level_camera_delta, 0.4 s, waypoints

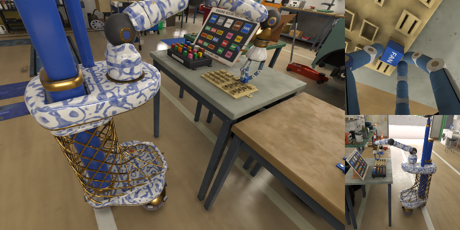R 407 357 774, -1 100 0, 85 1 53, 25, tips 0 -41 146, 9 5 147, -9 5 147. Base. Camera 1254, 4 63 77, 100 -7 0

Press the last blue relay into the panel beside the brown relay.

R500500500500500500480t500505500i492496498m506496498 B500500500
